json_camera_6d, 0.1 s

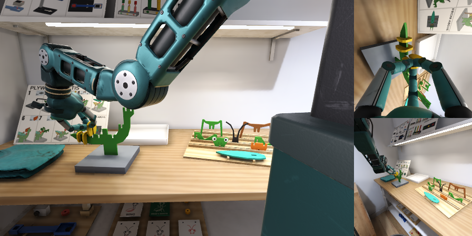R -318 23 605, 10 54 84, 52 -74 41, 1, tips 0 -7 151, 6 3 152, -12 7 153. Base. Camera 1073, 0 -97 -24
{"arm": {"position": [-0.318, 0.023, 0.605], "rotation": [-0.846, -0.398, 0.355, 0.524, -0.744, 0.414], "gripper": 0.001, "thumb": [0.000, -0.007, 0.151], "index": [0.006, 0.003, 0.152], "middle": [-0.012, 0.007, 0.153]}, "base": [0.000, 0.000, 0.000]}

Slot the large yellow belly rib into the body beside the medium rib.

{"arm": {"position": [-0.318, 0.032, 0.607], "rotation": [-0.846, -0.399, 0.355, 0.524, -0.744, 0.414], "gripper": 0.008, "thumb": [0.000, 0.006, 0.143], "index": [-0.013, -0.008, 0.137], "middle": [0.013, -0.007, 0.137]}, "base": [0.000, 0.000, 0.000]}
